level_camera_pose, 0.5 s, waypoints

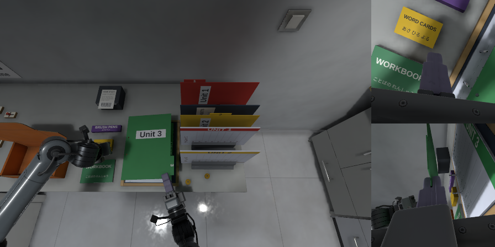R -82 744 95, -35 3 93, 12 99 2, 1. L -353 738 211, -16 92 35, 96 7 26, 0. Base. Head 0 66. Camera 844, 0 91 41, 100 0 0
R479686274465503593512599502001 L412685303484592535596507526000 B500500500 E500500

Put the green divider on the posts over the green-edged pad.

R479704272467503594508600499000
